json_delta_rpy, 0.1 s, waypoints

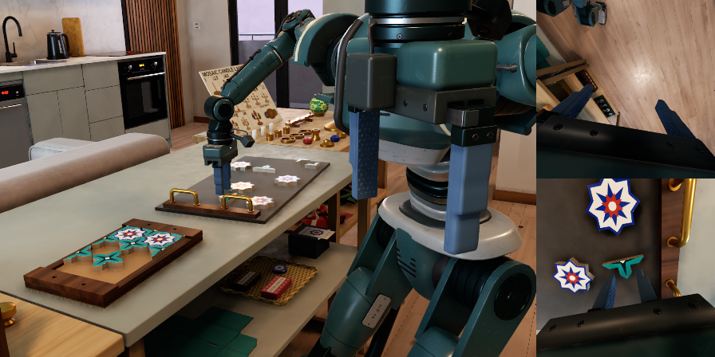R 221 -512 48, 0 0 -100, 64 77 0, 33. L 358 472 339, 0 0 -100, 0 100 0, 110. Base. Camera 589 792 479, -34 -89 -29, -93 36 -3

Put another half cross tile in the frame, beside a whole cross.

{"right": {"position": {"x": 0.0, "y": 0.0, "z": -10.0}}, "left": {"position": {"x": 0.0, "y": 0.0, "z": 0.2}}, "base": {"forward": -0.4, "left": -0.3, "turn_left": 0.0}}
